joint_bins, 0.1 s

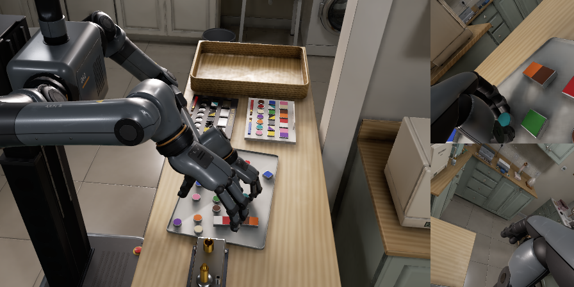R joints 40 123 -33 92 -71 63 -163, 503 -486 451, 0 0 -100, 94 -35 0, 96, tips 17 -13 122, 29 106 123, 6 107 125, -18 107 121. L joints 38 20 -64 86 8 -62 60, 584 -51 23, 5 -1 -100, -96 26 -5, 21, tips 16 -26 124, 25 -64 125, 6 -65 125, -13 -40 64. Torso joints 694. Base. Camera 534 -1025 1033, -4 77 -63, 100 7 2

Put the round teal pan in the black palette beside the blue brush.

128 129 127 129 128 127 128 255 128 128 128 128 128 128 128 128 128 128 128 128 128 133 130 137 131 122 128 17 128 128 128 128 128 128 128 128 128 128 128 127 128 128 128 128
